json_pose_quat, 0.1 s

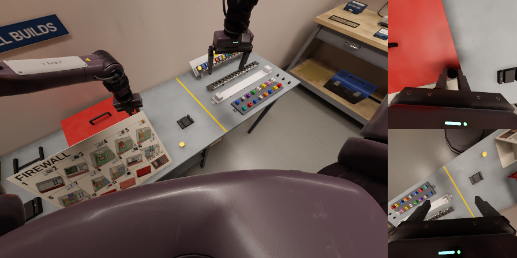R 535 -202 340, 0 0 -100, 0 100 0, 110. L 554 211 112, 0 1 -100, 12 -99 -1, 23. Base. Camera 121 -11 665, 48 -8 -87, -17 -99 0
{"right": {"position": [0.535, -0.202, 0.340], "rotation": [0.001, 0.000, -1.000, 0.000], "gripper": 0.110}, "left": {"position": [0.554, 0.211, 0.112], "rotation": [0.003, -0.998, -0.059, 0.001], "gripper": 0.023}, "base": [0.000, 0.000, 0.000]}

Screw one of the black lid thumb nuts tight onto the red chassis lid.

{"right": {"position": [0.536, -0.202, 0.340]}, "left": {"position": [0.557, 0.211, 0.113], "rotation": [-0.001, -0.984, 0.176, 0.000], "gripper": 0.013}, "base": [0.000, 0.000, -0.001]}
